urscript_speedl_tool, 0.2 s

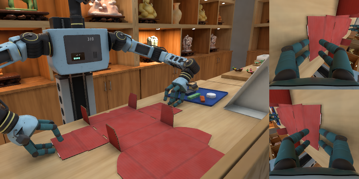R -274 315 507, 56 71 43, -56 71 -43, 24, tips 19 -20 131, 19 20 131, -19 20 131, -19 -20 131. L 167 315 839, -57 71 -43, -56 -71 -42, 24, tips 19 20 131, 19 -20 131, -19 -20 131, -19 20 131. Base. Camera 342, -1 28 96, 100 4 0

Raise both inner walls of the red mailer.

speedl(in_tool([0.000, 0.000, 0.000, 0.00, 0.00, 0.00]), a=5) # right
rq_move(200) # right
set_thumb([0.000, 0.000, 0.000]) # right
set_index([0.000, 0.000, 0.000]) # right
set_middle([0.000, 0.000, 0.000]) # right
set_ring([0.000, 0.000, 0.000]) # right
speedl(in_tool([0.000, 0.000, 0.000, 0.00, 0.00, 0.00]), a=5) # left
rq_move(199) # left
set_thumb([0.000, 0.000, 0.000]) # left
set_index([0.000, 0.005, -0.002]) # left
set_middle([0.000, 0.000, 0.000]) # left
set_ring([0.000, 0.000, 0.000]) # left
set_base([0.000, 0.000, 0.00])
